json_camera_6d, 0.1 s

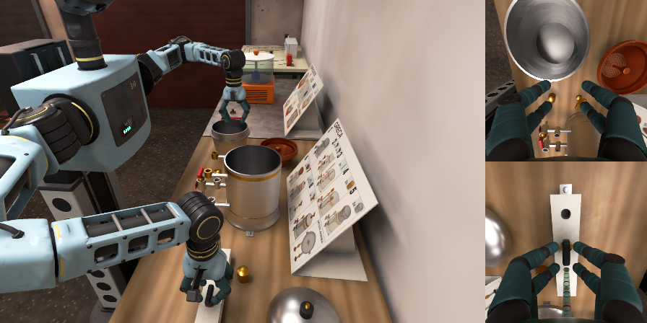R -73 279 580, 1 84 55, -99 -5 10, 19, tips 19 -18 131, 19 18 131, -19 18 131, -19 -18 131. L -29 -170 1052, 2 84 54, 99 4 -10, 44, tips 19 30 131, 19 -30 131, -19 -30 131, -19 30 131. Base. Camera 634, -2 -84 -55
{"right": {"position": [-0.073, 0.279, 0.580], "rotation": [-0.107, 0.545, -0.832, -0.994, -0.048, 0.096], "gripper": 0.019, "thumb": [0.019, -0.018, 0.131], "index": [0.019, 0.018, 0.131], "middle": [-0.019, 0.018, 0.131], "ring": [-0.019, -0.018, 0.131]}, "left": {"position": [-0.029, -0.170, 1.052], "rotation": [0.105, -0.542, 0.834, 0.994, 0.042, -0.098], "gripper": 0.044, "thumb": [0.019, 0.030, 0.131], "index": [0.019, -0.030, 0.131], "middle": [-0.019, -0.030, 0.131], "ring": [-0.019, 0.030, 0.131]}, "base": [0.000, 0.000, 0.000]}

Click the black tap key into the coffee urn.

{"right": {"position": [-0.073, 0.291, 0.588], "rotation": [-0.107, 0.545, -0.832, -0.994, -0.046, 0.098], "gripper": 0.019, "thumb": [0.019, -0.017, 0.131], "index": [0.019, 0.018, 0.131], "middle": [-0.019, 0.017, 0.131], "ring": [-0.019, -0.017, 0.130]}, "left": {"position": [-0.029, -0.170, 1.052], "rotation": [0.105, -0.542, 0.834, 0.994, 0.042, -0.098], "gripper": 0.044, "thumb": [0.019, 0.030, 0.132], "index": [0.019, -0.030, 0.131], "middle": [-0.019, -0.030, 0.131], "ring": [-0.019, 0.030, 0.131]}, "base": [0.000, 0.000, 0.000]}
